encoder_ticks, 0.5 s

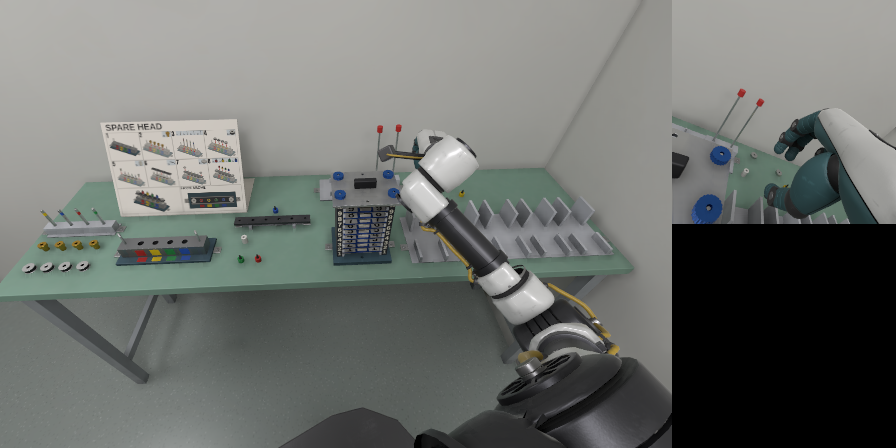R joints 10 46 113 2 -73 54, 503 -496 301, 39 -23 -89, 70 -56 45, 34, tips 15 22 124, 24 71 126, 6 72 125, -10 40 66, -21 39 59. Torso joints 413. Base. Head -28 45. Camera 61 -45 714, 62 -33 -71, -47 -88 0
2158,2569,3331,2070,1222,2657,34,15,22,124,24,71,126,6,72,125,-10,40,66,-21,39,59,413,0,0,2048,1730,2561

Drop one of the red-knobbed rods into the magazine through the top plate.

2161,2564,3328,2069,1222,2653,34,15,22,124,24,72,125,6,72,125,-10,40,66,-21,39,59,413,68,13,2035,1731,2561
